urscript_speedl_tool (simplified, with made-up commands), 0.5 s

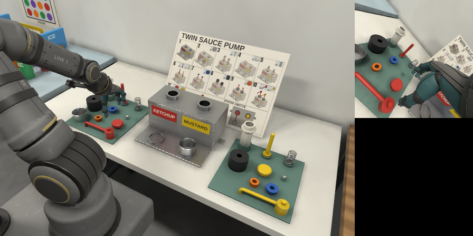R -203 521 739, 0 100 -1, 44 1 90, 66, tips 13 0 104, 20 79 105, 5 78 106. Base. Camera 616, 1 60 80, 100 -2 0

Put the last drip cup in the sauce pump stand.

speedl(in_tool([0.175, -0.020, 0.020, -0.01, 0.01, 0.69]), a=5)
rq_move(47)
set_thumb([0.000, 0.000, 0.000])
set_index([0.000, 0.000, 0.000])
set_middle([0.000, 0.000, 0.000])
set_base([0.000, 0.000, 0.000])
